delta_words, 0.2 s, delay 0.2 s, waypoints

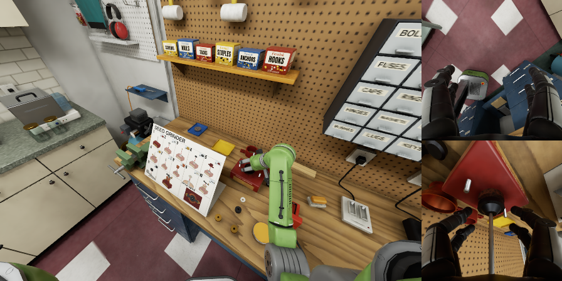R 202 571 462, -15 83 54, -97 0 -26, 68, tips 19 -42 146, 18 42 147, -18 42 146, -18 -42 146. L -672 548 36, 0 100 0, -19 0 98, 126, tips 18 74 147, 18 -74 147, -18 -74 147, -18 74 147. Base. Head -2 42. Camera 685, 0 66 75, 100 0 0

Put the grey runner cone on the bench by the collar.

R left 3 down 14 away 9 tipaway 0 open 1t500499500i500500500m500501500r500499500 L right 0 B500500500
